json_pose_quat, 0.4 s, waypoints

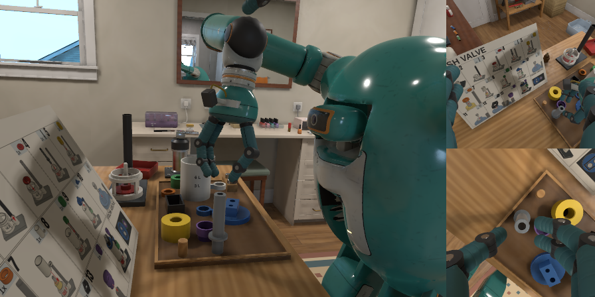R 392 73 167, 16 16 -97, 71 -70 0, 30, tips 0 -24 146, 12 23 146, -12 23 147. L 425 231 425, 70 -45 -56, -57 -82 -4, 126, tips 0 75 145, 12 -74 147, -12 -74 147. Base. Camera 495 589 333, -19 -95 -23, -98 18 5
{"right": {"position": [0.392, 0.073, 0.167], "rotation": [0.044, -0.917, -0.383, -0.106], "gripper": 0.030, "thumb": [0.000, -0.024, 0.146], "index": [0.012, 0.023, 0.146], "middle": [-0.012, 0.023, 0.147]}, "left": {"position": [0.425, 0.231, 0.425], "rotation": [0.121, 0.840, -0.272, 0.454], "gripper": 0.126, "thumb": [0.000, 0.075, 0.145], "index": [0.012, -0.074, 0.147], "middle": [-0.012, -0.074, 0.147]}, "base": [0.000, 0.000, 0.000]}

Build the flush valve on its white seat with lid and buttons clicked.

{"right": {"position": [0.392, 0.074, 0.146], "rotation": [0.004, -0.923, -0.385, -0.014]}}
